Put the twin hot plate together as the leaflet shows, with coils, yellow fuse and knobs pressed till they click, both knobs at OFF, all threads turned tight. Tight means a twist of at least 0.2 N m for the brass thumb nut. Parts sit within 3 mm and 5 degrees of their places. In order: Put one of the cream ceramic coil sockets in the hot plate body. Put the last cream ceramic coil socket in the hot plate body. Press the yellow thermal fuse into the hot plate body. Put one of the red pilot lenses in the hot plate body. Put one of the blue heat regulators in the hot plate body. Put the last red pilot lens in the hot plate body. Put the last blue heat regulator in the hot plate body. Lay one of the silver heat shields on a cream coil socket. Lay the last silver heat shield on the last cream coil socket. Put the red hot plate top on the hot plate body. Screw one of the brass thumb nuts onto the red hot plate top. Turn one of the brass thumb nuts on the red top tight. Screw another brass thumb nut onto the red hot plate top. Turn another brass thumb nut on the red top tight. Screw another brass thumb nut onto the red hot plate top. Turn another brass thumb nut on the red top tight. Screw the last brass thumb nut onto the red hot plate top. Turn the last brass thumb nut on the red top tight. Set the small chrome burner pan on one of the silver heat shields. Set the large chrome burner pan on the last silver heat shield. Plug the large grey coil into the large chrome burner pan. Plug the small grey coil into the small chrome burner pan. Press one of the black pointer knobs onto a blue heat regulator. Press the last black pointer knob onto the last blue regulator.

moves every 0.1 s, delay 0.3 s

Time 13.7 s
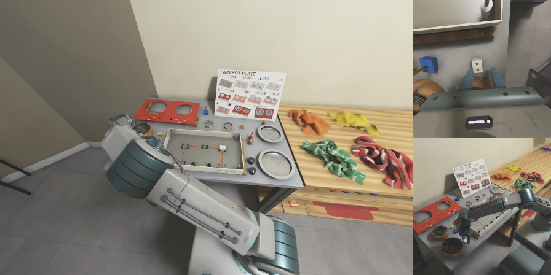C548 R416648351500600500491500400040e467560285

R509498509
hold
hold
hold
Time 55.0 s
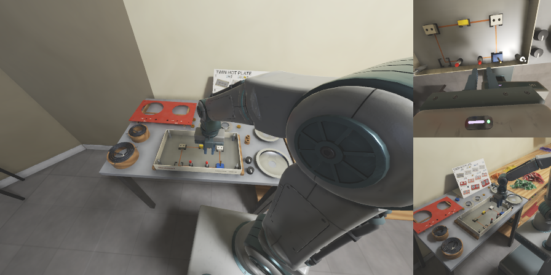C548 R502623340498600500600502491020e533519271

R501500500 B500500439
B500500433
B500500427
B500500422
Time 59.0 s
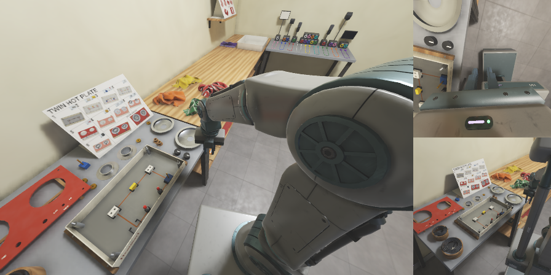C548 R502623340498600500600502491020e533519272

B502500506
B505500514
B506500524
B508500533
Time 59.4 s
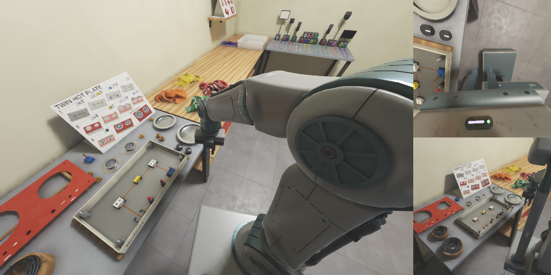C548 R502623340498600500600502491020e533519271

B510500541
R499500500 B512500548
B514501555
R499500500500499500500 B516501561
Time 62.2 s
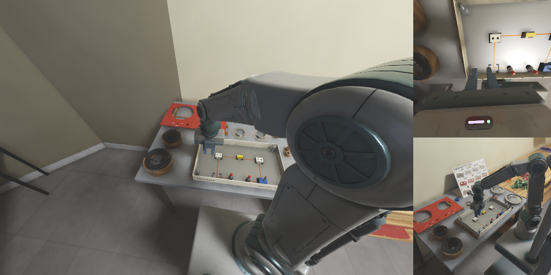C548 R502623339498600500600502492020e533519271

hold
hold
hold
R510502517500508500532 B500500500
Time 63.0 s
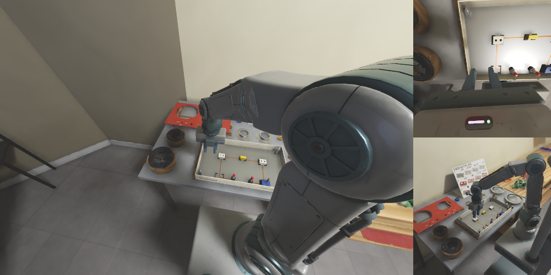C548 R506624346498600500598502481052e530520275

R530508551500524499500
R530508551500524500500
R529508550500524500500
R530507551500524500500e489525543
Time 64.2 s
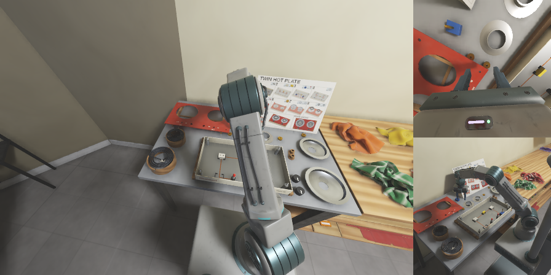C548 R542632408499600499534500406052e520550327

R524506541501519500500
R514503525501512500500
R505501510
hold
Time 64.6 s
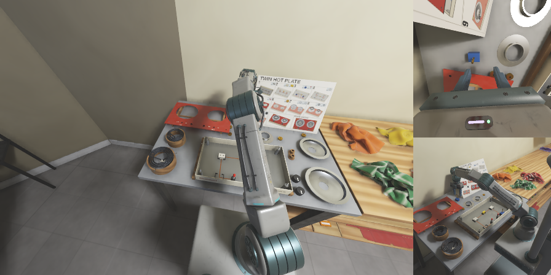C548 R554635427500600499503499400052e531570343

hold
R500508500
R499515499
R499520499501499500500
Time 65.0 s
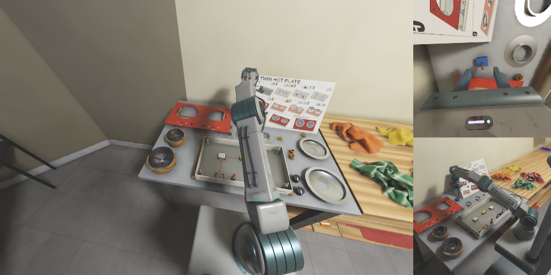C548 R555635429500600500499500400052e533573345

R500520499
R500519500
R500520500
R500520500500499501500
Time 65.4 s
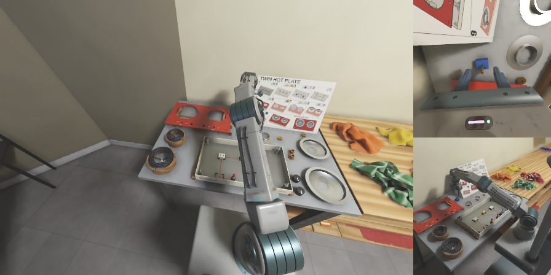C548 R555642429500600501500501400052e532574345

R500518499
R501512500500500500500
R500506500
hold
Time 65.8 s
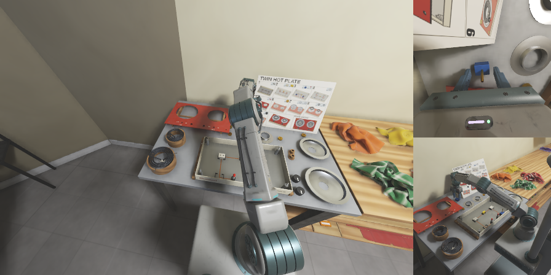C548 R555650429499600501501501400052e531576346

hold
R500500500500500500475
hold
hold
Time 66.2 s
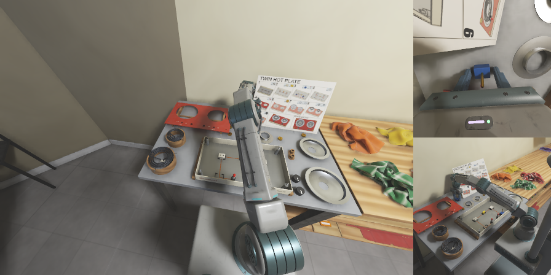C548 R555652429500600501501501400052e531577346

hold
hold
R500500500500500500492
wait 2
R498485494500498500500
R495470486500495500500e489474487
R489464473501489500500
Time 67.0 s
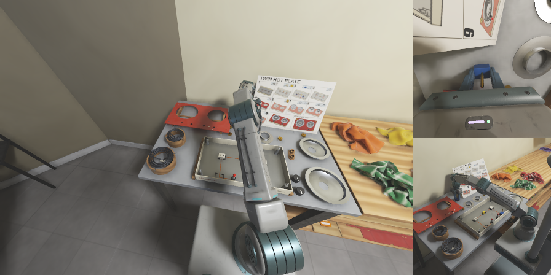C548 R555652429500600501501501400035e531577346

R485472461500485500500
R482480453500482500500
R481485449500481499500
R480491448499480499500
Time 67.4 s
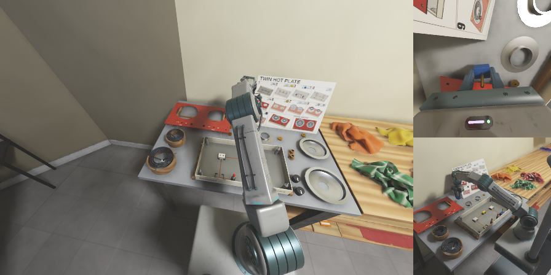C548 R551641419499600501514501401035e525562337

R480494448499479499500
R480497448499480500500
R480498448500480500500
R480499448500480500500
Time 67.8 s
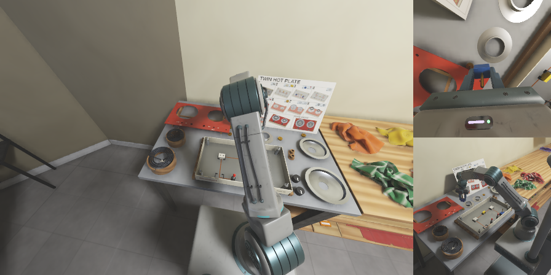C548 R543637398500600501541501409035e520544321

R480500448499480500500e501476460
R481501448499480500500
R480501448500480499500
R481501448500480500500
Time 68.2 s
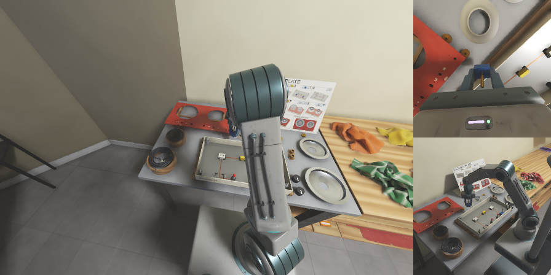C548 R534637377499600501565502424035e520532304

R480501448499480500500
R480503448499480500500
R480504448500480500500
R481506448500480500500
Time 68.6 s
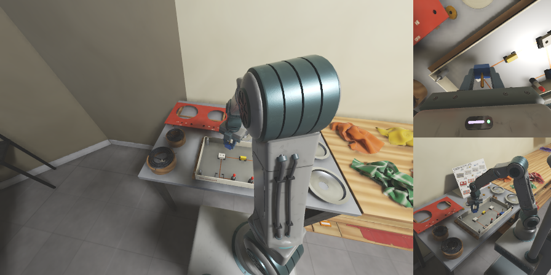C548 R526638356499600501584501446035e525524287

R482508450499481500500
R484513457499484499500
R488516467500488500500
R493513482500493500500
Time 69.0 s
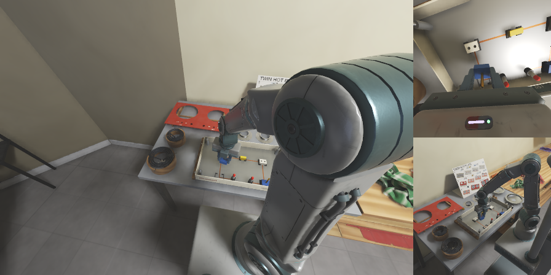C548 R518640334499600501596501472035e532520274

R498508494
hold
hold
hold
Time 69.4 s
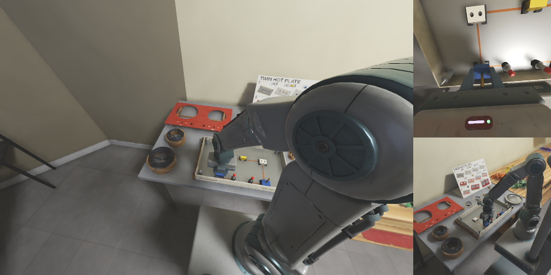C548 R515645326500600501599500483035e532519272

R499502498
R498506497
R499509498
R500509500
R500506500
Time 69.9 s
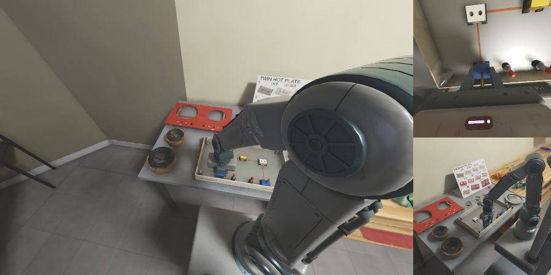C548 R514646325500600501599500483035e531520273

hold
hold
R500501499
R500500499
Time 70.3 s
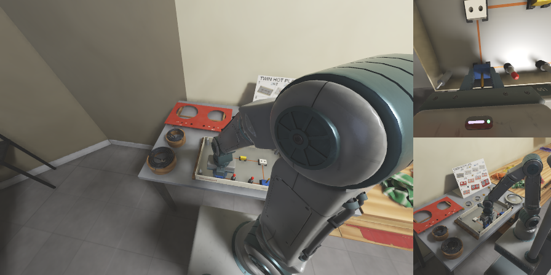C548 R514649325500600502599500483035e530520275

hold
R500500499
R500501500
R500502500
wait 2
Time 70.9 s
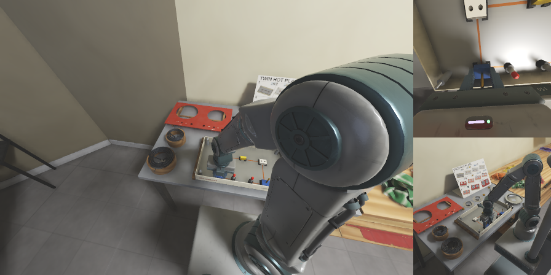C548 R514649325500600501599500483035e530520275

hold
R500502500
R500503500499500500510
R500503500
hold
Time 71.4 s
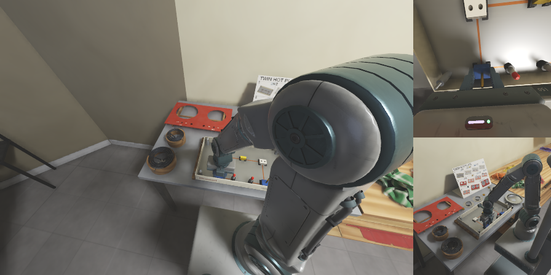C548 R514649325500600501599500483035e529520275

hold
hold
R500485500
R501469501
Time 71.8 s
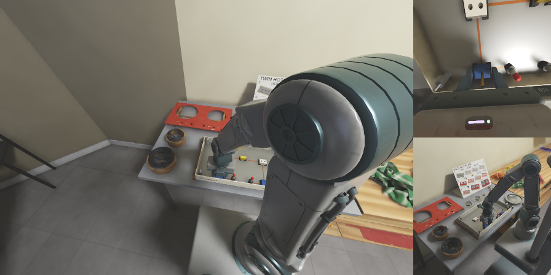C548 R514650325500600500599500483045e528520276

R506455505
R512452511
R522459521
R532471530500500500532
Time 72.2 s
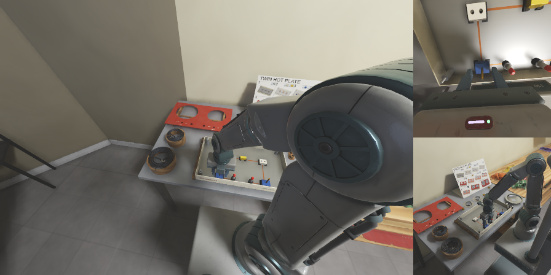C548 R515640325500600500599500483045e536519269

R539487537
R542500539
R543507539
R543510539e477508540
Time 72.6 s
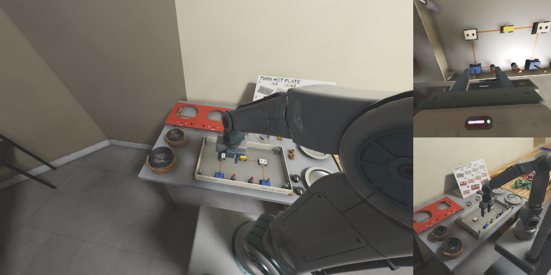C548 R527627336499600500599501483077e541518266

R543510539e478511544
R542510539
R542511539500500500500
R542511539
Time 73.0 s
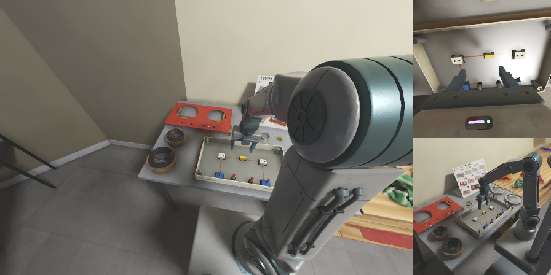C548 R544630352499600500599501483077e532521282

R542511539
R542510538
R542511538
R542511538
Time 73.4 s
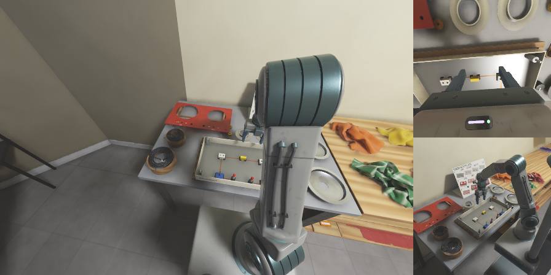C548 R562634368499600500599501483077e531529302

R541514538
R539517536e519532539
R531522529500500500500e516530533
R521523519e513524524
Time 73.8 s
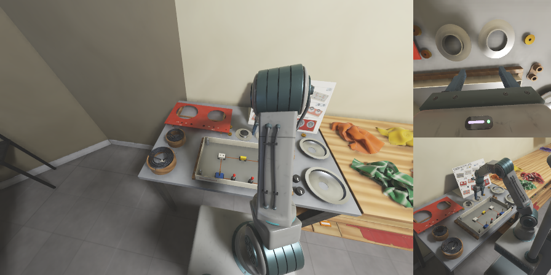C548 R579639384500600500599500483077e537540319

R510515509e508513512
R503506503501500500500e502504504
hold
hold
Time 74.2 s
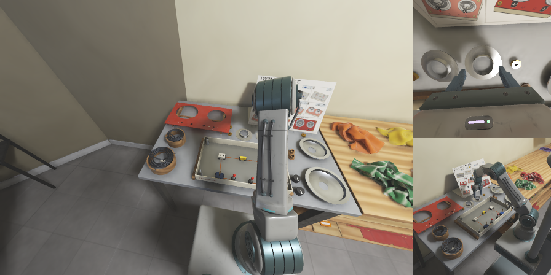C548 R589647392500600499599500483077e543550329

R500506499
R499511498501500500500
R499515498
R500514499
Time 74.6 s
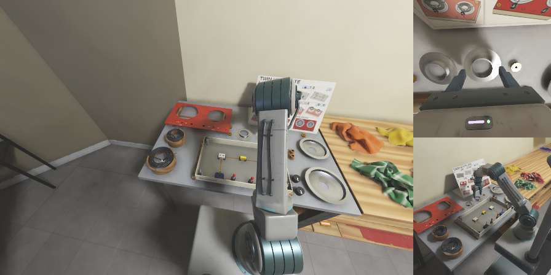C548 R589648393500600500599500483077e543550330

R500511499
R500506500
hold
hold
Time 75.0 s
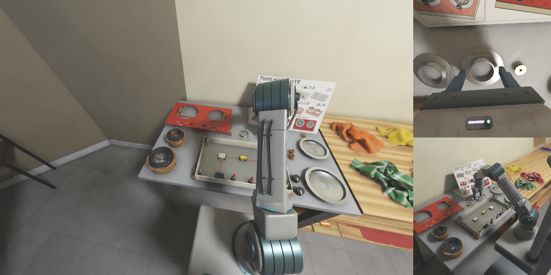C548 R589653392500600501599500483077e543551331

R500500500500500500476
hold
hold
hold
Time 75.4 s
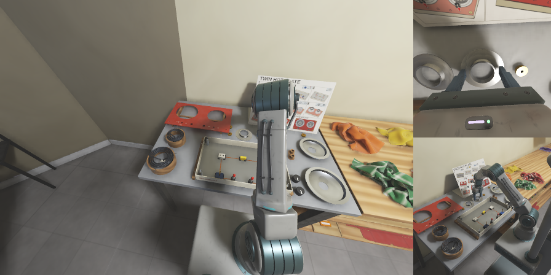C548 R589654392500600501599500483059e543552331

R500500500500500501494
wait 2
R500484498
R499468495
R496456487
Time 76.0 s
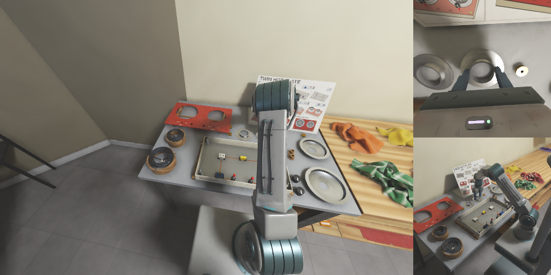C548 R588654392499600501599501483058e543552331

R492457478
R488464467
R485474459
R483486453499500499500e487472460
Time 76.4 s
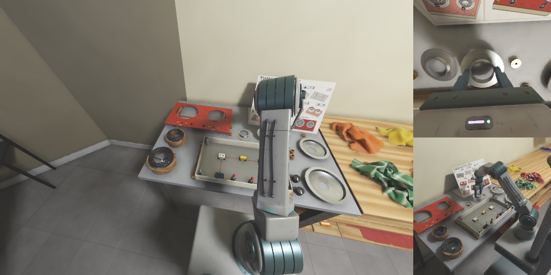C548 R587641388499600501599501483058e541543322

R482493451e489475459
R482498450e494478458
R483502450e498480458
R484510452
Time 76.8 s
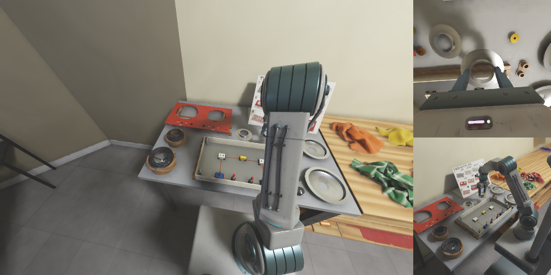C548 R581632371499600501599501483058e537531306

R484518457
R489527469
R494530482
R498523493
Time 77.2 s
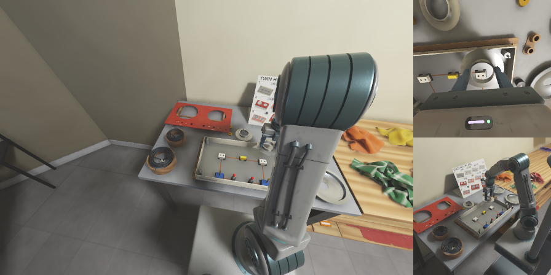C548 R574635351499600501599501483058e537524291

R499512497
hold
R500501500
hold
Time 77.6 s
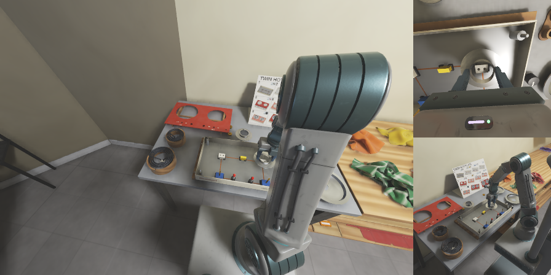C548 R571645344499600500599501483058e537525293

hold
R500504500
R499508499
R499509499
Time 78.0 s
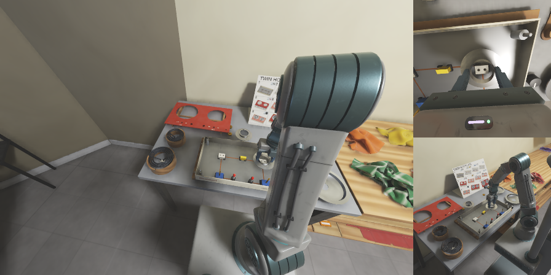C548 R571646344499600500599501483058e537525294

R500508499
R500507500
R500507500
R500504500
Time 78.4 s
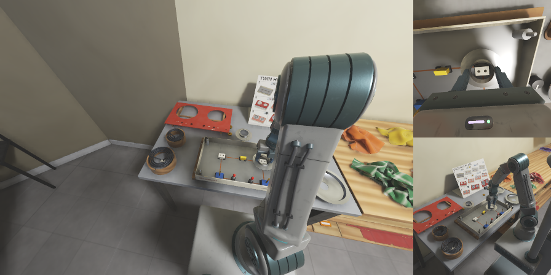C548 R571648344499600500599501483058e537526296

hold
hold
R500501500
R500503500500500500510
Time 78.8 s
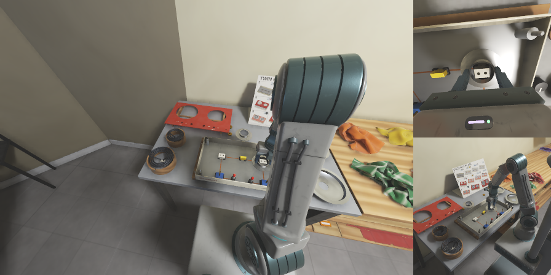C548 R571651344499600500599501483058e537526298

R500503500
hold
hold
hold
hold
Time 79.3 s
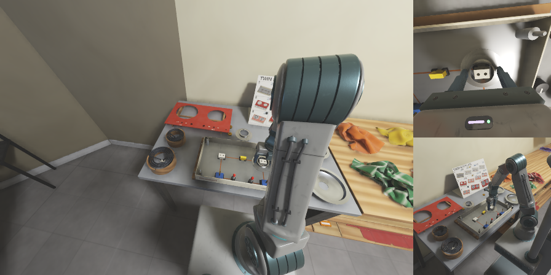C548 R571652344499600500599501483068e537527299

R500488502
R499475506
R495468518
R492471531500500500508
R489481543
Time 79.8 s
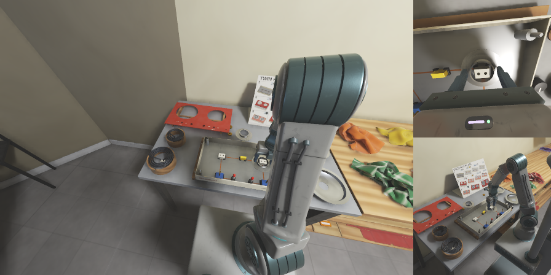C548 R571647345499600501599501483068e537525295

R488491547e487513527
R487499549e486518534
R487502550
R487504550
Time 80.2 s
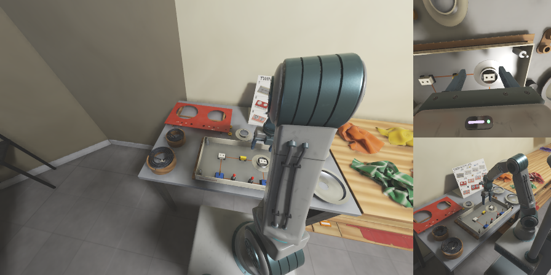C548 R567638361499600500599501483076e533527299

R487506550500500500500
R487509549
R488513546
R491517536
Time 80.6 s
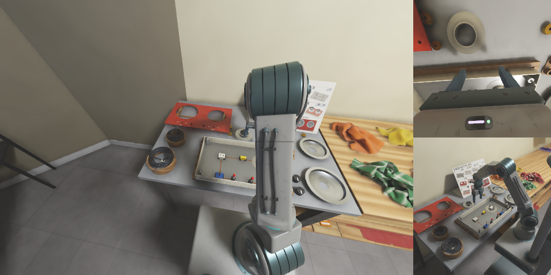C548 R562639381500600500599500483076e529536314

R494519524
R498513512
hold
hold
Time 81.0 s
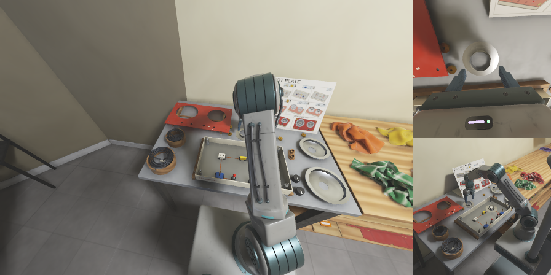C548 R558645397500600500599500483076e528547325

hold
R500506499
R500512499501500501500
R500516499
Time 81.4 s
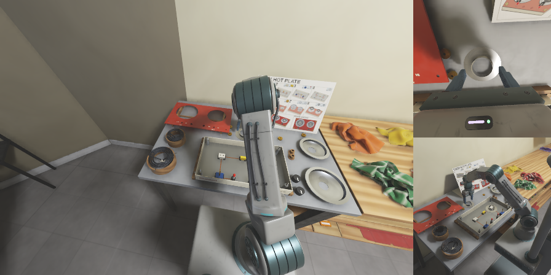C548 R558647398500600500599500483076e528548327

R501515499
R501511499
R500506500
hold
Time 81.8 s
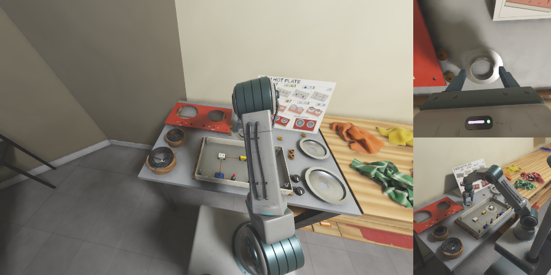C548 R558652398499600501599501483076e528549328

hold
R500500500500500500476
hold
hold
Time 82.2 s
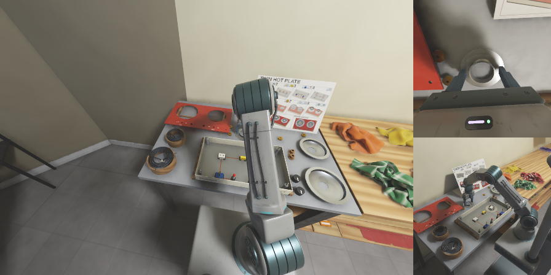C548 R558654398499600501599501483076e529550329

hold
hold
R500500500500500500494
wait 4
R498484497e495493492
R494468493
R486458484
